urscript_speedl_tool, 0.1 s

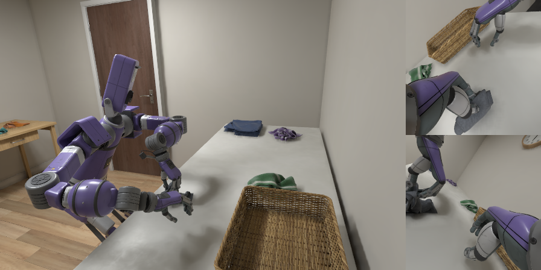R -108 540 771, 35 91 22, 77 -41 48, 36, tips 15 21 125, 21 72 125, 4 73 125, -13 73 121. L -178 549 965, -20 97 11, -84 -23 48, 5, tips 15 -38 124, 19 -59 126, 5 -58 125, -13 -53 122. Base. Camera 1393, -1 30 95, 100 5 0

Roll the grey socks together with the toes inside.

speedl(in_tool([0.000, 0.000, 0.000, 0.00, 0.00, 0.00]), a=5) # right
rq_move(157) # right
set_thumb([0.000, 0.000, 0.000]) # right
set_index([0.000, 0.000, 0.000]) # right
set_middle([0.000, 0.000, 0.000]) # right
set_ring([0.000, 0.000, 0.000]) # right
speedl(in_tool([-0.006, -0.030, -0.018, -0.19, 0.01, -0.08]), a=5) # left
rq_move(255) # left
set_thumb([0.000, 0.000, 0.000]) # left
set_index([0.000, 0.000, 0.000]) # left
set_middle([0.000, 0.000, 0.000]) # left
set_ring([0.000, 0.000, 0.000]) # left
set_base([0.000, 0.000, 0.00])
